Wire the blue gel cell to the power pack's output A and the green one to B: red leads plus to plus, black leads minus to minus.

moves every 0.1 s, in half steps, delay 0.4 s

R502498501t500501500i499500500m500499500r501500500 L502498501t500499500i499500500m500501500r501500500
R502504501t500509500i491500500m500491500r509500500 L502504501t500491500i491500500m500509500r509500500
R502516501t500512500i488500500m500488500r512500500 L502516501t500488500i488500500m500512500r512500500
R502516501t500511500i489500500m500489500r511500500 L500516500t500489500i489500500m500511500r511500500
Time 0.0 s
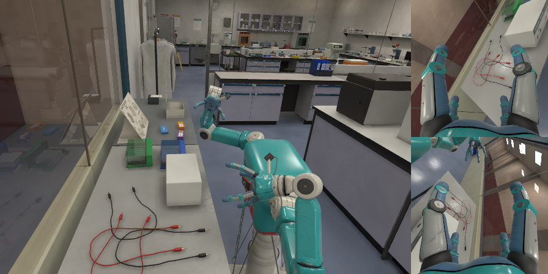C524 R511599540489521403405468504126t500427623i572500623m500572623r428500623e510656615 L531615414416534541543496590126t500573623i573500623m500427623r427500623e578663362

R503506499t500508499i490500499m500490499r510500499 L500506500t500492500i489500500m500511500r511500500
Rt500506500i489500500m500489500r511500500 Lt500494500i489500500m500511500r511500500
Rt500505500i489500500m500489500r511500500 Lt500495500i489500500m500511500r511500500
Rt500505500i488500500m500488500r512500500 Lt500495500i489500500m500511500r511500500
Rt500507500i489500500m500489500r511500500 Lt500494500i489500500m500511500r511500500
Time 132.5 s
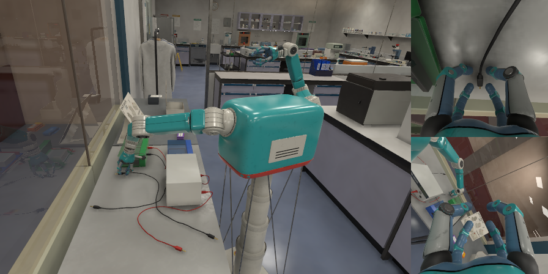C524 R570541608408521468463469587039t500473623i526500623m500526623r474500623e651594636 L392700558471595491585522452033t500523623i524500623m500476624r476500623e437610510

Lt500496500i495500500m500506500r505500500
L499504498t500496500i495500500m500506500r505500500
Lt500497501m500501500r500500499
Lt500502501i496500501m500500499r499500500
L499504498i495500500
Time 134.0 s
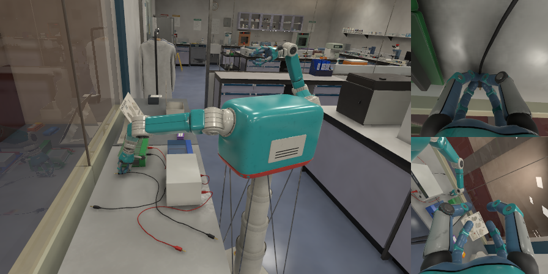C524 R569541608408521468463469587039t500473623i526500623m500526623r474500623e651594636 L392699558471595491586521453006t500507620i508500621m500488623r485500622e437609509

hold
hold
L501478497
L503456497
L509432496500502500500
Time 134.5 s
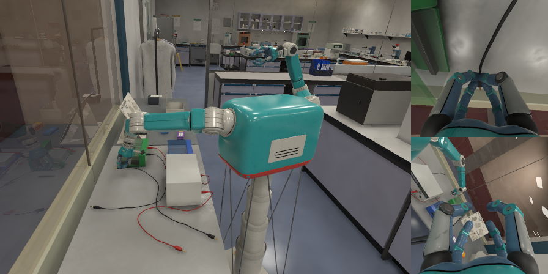C524 R569541608408521468463469587039t500473623i526500623m500526623r474500623e651594636 L392691558471595491586522453007t500507621i508500622m500487623r485500622e436604507

L516418493500504500500
L526408488500508500500
L535406486500510500500t500487491i479500484m500527482r525500484e500438456
L545406484498512501500
L551410481498514501500t500485489i476500481m500529478r528500481
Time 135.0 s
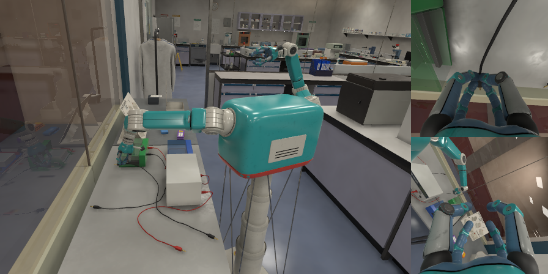C524 R569541608408521468463469587039t500473623i526500623m500526623r474500623e651594636 L393683557471595491585521452007t500507621i508500622m500487623r485500622e435599504

L549418482500514500500t500483487i473500478m500532475r530500478
L545430482499512498500t500482487i472500477m500533474r531500477
L537446485499512498500
L526462490500510500500
L514478496500506500500t500487492i479500484m500527482r525500484
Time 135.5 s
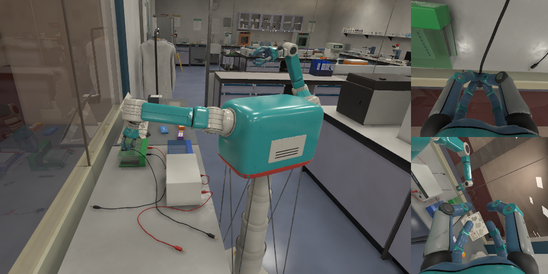C524 R569541608408521468463469587039t500473623i526500623m500526623r474500623e651594636 L403658554469595494580522444006t500507621i508500621m500487623r485500622e435584491

Lt500488493i480500486m500525484r523500486
hold
hold
hold
hold
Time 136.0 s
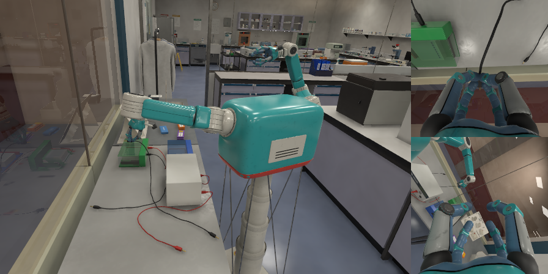C524 R569541608408521468463469587039t500473623i526500623m500526623r474500623e651594636 L411646551469595497574522437006t500507621i508500621m500487623r485500622e437577484

hold
B495500505
B484500515
B471499528
R506494484 L504492485 B460499539
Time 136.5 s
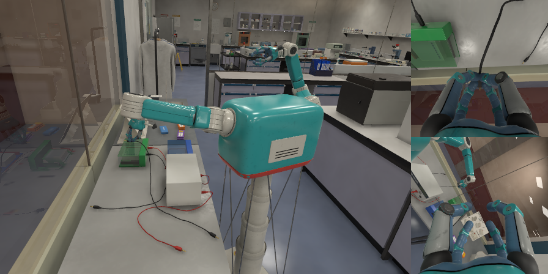C524 R569541608408521468463469587039t500473623i526500623m500526623r474500623e651594636 L411646551469595496574522436006t500507621i508500622m500487623r485500623e437577484

B451500547
B444500556
L500500500 B439500565
B439501568
R501498498 B442502569
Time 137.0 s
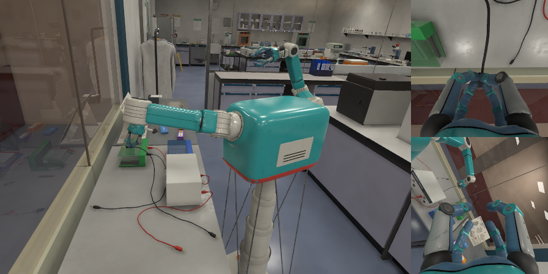C524 R570541597410521462457469585039t500473623i526500623m500526623r474500623e650594631 L416646531469595494578522441006t500507621i508500622m500487623r485500623e446577465

B447502571
B456502569
B467502559
B480503548
hold
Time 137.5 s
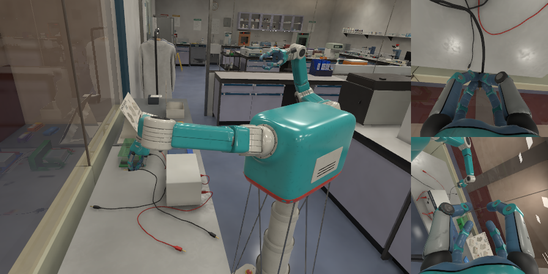C524 R576541568417521449445468577039t500473623i526500623m500526623r474500623e650594614 L434646478470595490586522454007t500507621i508500622m500487623r485500623e474577418

R494498505 L494500505
L498500506
R508496501 L504494504
hold
hold
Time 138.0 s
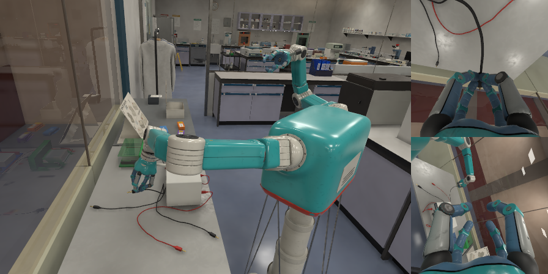C524 R575541552424521438435468569039t500473623i526500623m500526623r474500623e642594607 L447645444472595486591522466007t500507621i508500622m500487623r485500623e494577390

hold
hold
hold
R504498496
R502498498 B500500500
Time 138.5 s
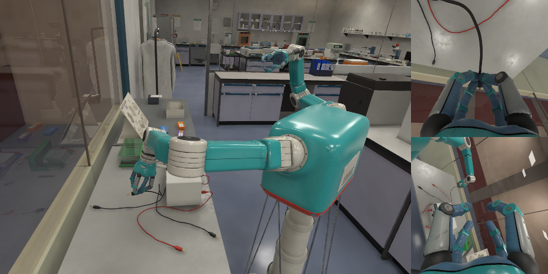C524 R575541552425521437434468568039t500473623i526500623m500526623r474500623e641594608 L447646443472595486592522467007t500507621i508500622m500487623r485500623e495577389

hold
hold
R502496498 L513506485
L526516472500502500500
L540528459
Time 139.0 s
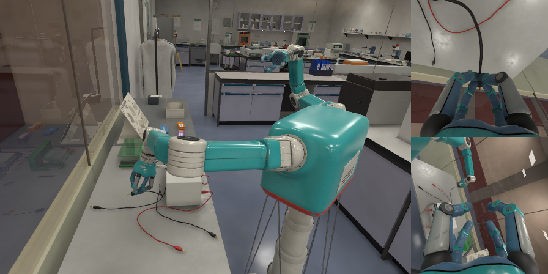C524 R574541553425521437434469568039t500473623i526500623m500526623r474500623e641594608 L447646443472595486592522467007t500507621i508500622m500487623r485500623e495577389

L549542455500504500500
L560554460500506500500
L568562472500506500500
L576558493502506500500
L579550517502506500500
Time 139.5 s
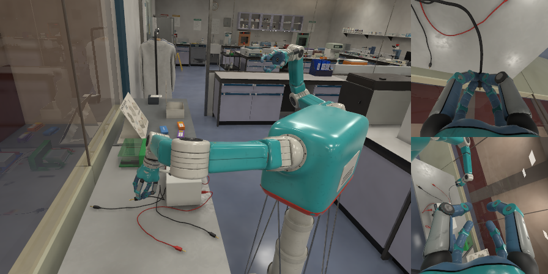C524 R574541553425521437434469568039t500473623i526500623m500526623r474500623e641594608 L450648439472595486592522466007t500507621i508500622m500487623r485500623e498576385

L581540539500506500500
L579530553500508500500
L576520561500508500500
L574512565500506500500e459544557
L574508567500506500500e458544569
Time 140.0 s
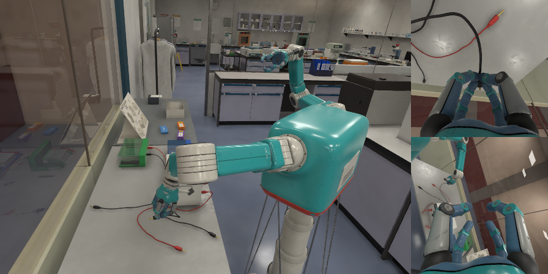C524 R574541553425521437434469568039t500473623i526500623m500526623r474500623e641594608 L470665434471595488589522461007t500507621i508500622m500487623r485500623e501578380

L574504567500508500500
L574502567500508500500
L572500568500506500500
L572498570500508500500
L569496572500508500500
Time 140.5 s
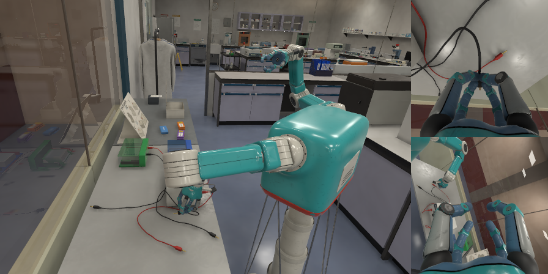C524 R574541553425521437434469568039t500473623i526500623m500526623r474500623e641594608 L491672451470595490587522455007t500507621i508500622m500487623r485500623e491589394

L563496578500508500500e495538619
L555494583500508500500
L544492589500508500500
L532492594500506500500
L524492595500506500500
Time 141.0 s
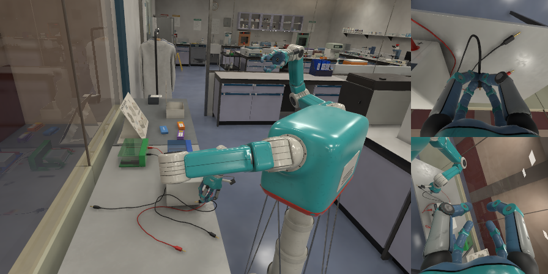C524 R574541553425521437434469568039t500473623i526500623m500526623r474500623e641594608 L511672471470595492583522449007t500507621i508500622m500487623r485500623e484604420

L516490595500506500500
L510490592
L507492582502504500500
L504492564
L501494544
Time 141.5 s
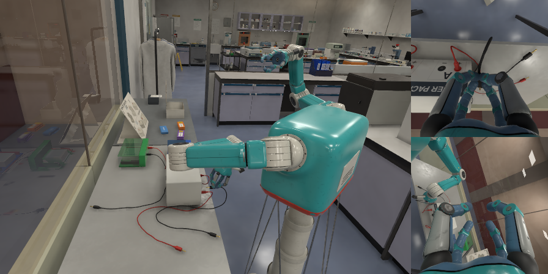C524 R574541553425521437434469568039t500473623i526500623m500526623r474500623e641593608 L521671496469595494580522444007t500507621i508500622m500487623r485500623e487610449

L501496522
hold
hold
hold
L496514504500500502500
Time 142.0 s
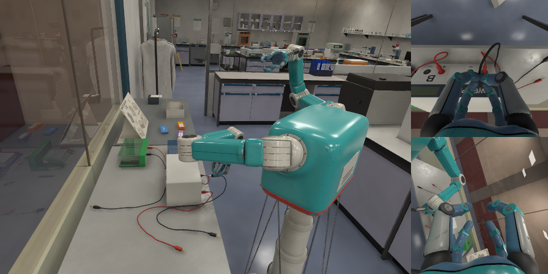C524 R574541553425521437434469568039t500473623i526500623m500526623r474500623e641593608 L523669516469595495578522442007t500507621i508500622m500487623r485500623e493609464

L491534515
L485554523500502502500e513520513
L480566525
L481562519500500502500t500486491i478500484m500527482r525500484
L487550511t500484489i476500481m500529478r528500481
